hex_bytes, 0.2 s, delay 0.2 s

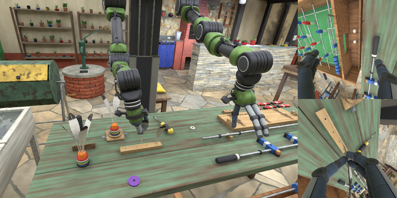R 3 417 612, 29 83 48, 3 -51 86, 0, tips 0 -8 145, 12 5 147, -12 7 146. L 373 335 515, 19 91 -38, -10 40 91, 126, tips 0 75 145, 12 -74 147, -12 -74 147. Base. Camera 571, 2 42 91, 100 -6 0

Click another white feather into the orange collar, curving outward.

9D588B6B185A771826FFF8008008008008008008008008008068037F9800800800000800800800800800800800800800800800800
